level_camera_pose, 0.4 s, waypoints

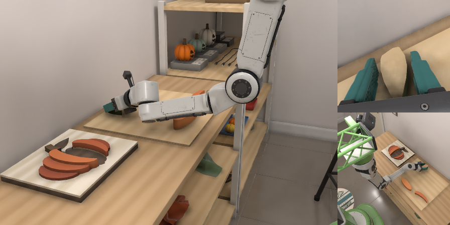R -223 506 1259, -64 45 62, 70 0 72, 50. Base. Camera 540, -1 39 92, 100 2 0
R444627565436545562570500572050 B500500500

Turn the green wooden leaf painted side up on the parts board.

R444627565436545562570500572045
